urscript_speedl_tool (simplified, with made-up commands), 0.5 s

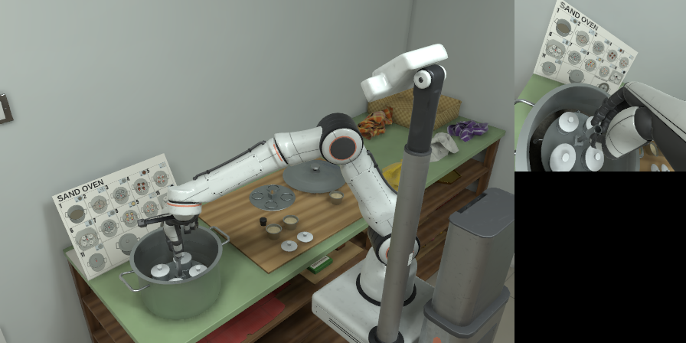R -264 934 1118, -1 100 0, -32 0 95, 11, tips 22 48 176, 34 82 178, 9 79 177, -14 61 80, -31 59 72. Base. Camera 1110, -1 51 86, 100 2 0

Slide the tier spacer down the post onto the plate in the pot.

speedl(in_tool([0.001, 0.001, 0.012, 0.00, 0.00, 0.00]), a=5)
rq_move(255)
set_thumb([0.002, 0.003, 0.000])
set_index([0.000, 0.000, 0.000])
set_middle([0.000, 0.000, 0.000])
set_ring([0.000, 0.000, 0.000])
set_little([0.000, 0.000, 0.000])
set_base([0.000, 0.000, 0.000])
